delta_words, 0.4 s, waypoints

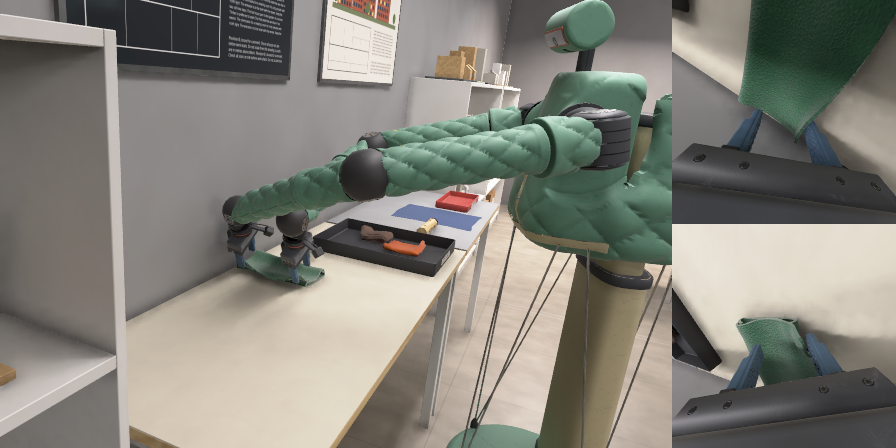R -57 568 1434, 14 87 47, -40 48 -78, 60. L -236 568 1529, 6 84 53, -32 52 -79, 60. Base. Camera 618, 2 28 96, 100 -8 0

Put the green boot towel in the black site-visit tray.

R right 11 up 44 away 19 tipnear 17 tipleft 7 L right 8 up 45 away 20 tipnear 18 tipleft 9 B500500499
